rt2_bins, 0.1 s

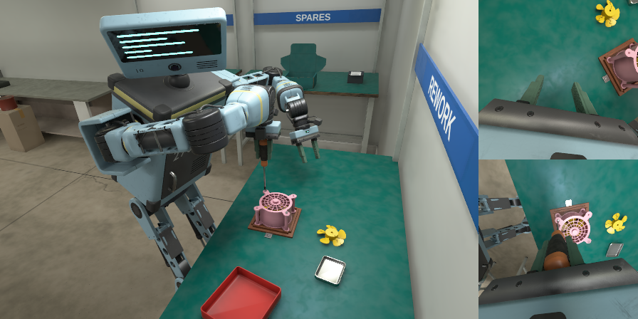R 344 100 233, 2 -4 -100, 95 30 1, 30. L 418 339 126, 43 -22 -87, -46 -89 0, 55. Base. Camera 853 -707 751, -53 69 -49, 81 58 -6

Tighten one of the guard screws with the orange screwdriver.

0 129 128 128 129 129 174 255 128 128 128 128 128 128 127 128 128 128
